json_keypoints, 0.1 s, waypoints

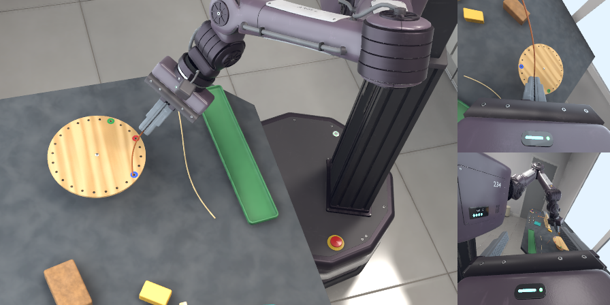R 350 -87 1172, -34 94 -7, 86 34 38, 110. L 435 402 1005, 51 32 -80, 83 -43 35, 1. Camera 355 1189 2115, -5 -56 -83, -99 -8 11
{"right": {"points": [391.3, -199.2, 1180.1, 294.1, -109.2, 1147.4, 406.0, -64.5, 1196.2]}, "left": {"points": [374.3, 363.5, 1100.8, 443.6, 397.4, 1008.3, 426.3, 406.4, 1001.0]}}

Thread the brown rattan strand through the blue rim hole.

{"right": {"points": [390.8, -198.9, 1180.7, 293.7, -108.8, 1147.8, 405.5, -64.2, 1196.8]}, "left": {"points": [372.2, 368.8, 1107.1, 447.4, 402.7, 1019.4, 431.5, 412.7, 1012.0]}}
